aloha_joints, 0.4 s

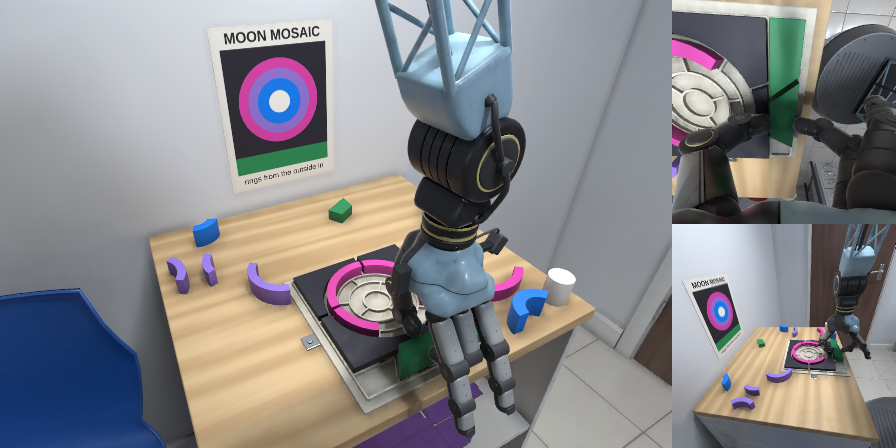R joints -28 42 -34 138 78 24 94, 475 -12 37, -1 3 -100, -98 -17 0, 26, tips 0 -27 158, 30 109 169, 0 22 160, -30 108 169. Torso joints 530. Base. Camera 161 209 470, 80 -25 -55, -30 -95 -1
[-0.491, 0.736, -0.596, 2.413, 1.365, 0.426, 1.643, 0.17, 0.000, -0.027, 0.158, 0.030, 0.109, 0.169, 0.000, 0.022, 0.160, -0.030, 0.108, 0.169, 0.530, 0.000, 0.000, 0.000]

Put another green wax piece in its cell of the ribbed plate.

[-0.478, 0.747, -0.580, 2.410, 1.394, 0.418, 1.617, 0.07, 0.000, -0.025, 0.157, 0.030, 0.109, 0.169, 0.000, 0.018, 0.158, -0.030, 0.108, 0.169, 0.530, 0.000, 0.000, 0.000]
